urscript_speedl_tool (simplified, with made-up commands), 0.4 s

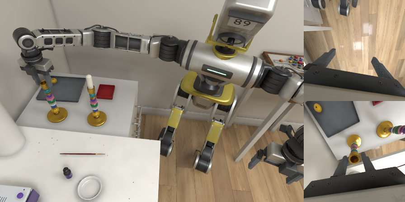R -411 599 627, 0 100 0, 98 0 -20, 42. L 438 601 269, 0 100 0, 92 0 -38, 110. Base. Camera 819, 6 73 68, 100 -8 0

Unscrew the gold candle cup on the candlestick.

right: speedl(in_tool([0.001, 0.000, 0.000, 0.00, 0.00, 1.95]), a=5)
right: rq_move(158)
left: speedl(in_tool([0.000, 0.000, 0.000, 0.00, 0.00, 0.00]), a=5)
left: rq_move(0)
set_base([0.000, 0.000, 0.000])
